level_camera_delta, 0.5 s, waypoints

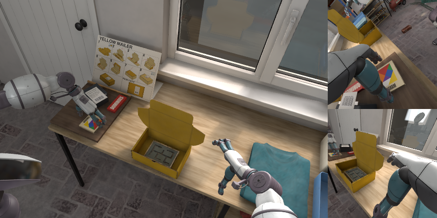R 247 964 537, -45 87 21, 0 -24 97, 119, tips 21 -45 130, 30 159 131, 5 160 132. L -357 1072 873, 2 100 8, -88 -2 48, 119, tips 22 12 152, 30 -127 154, 6 -129 155. Base. Camera 1895, 2 75 67, 100 -3 0

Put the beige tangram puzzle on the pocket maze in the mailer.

R500500500t500500500i500500500m500500500 L500527499500500500500t500500500i500499501m500500500 B500500500
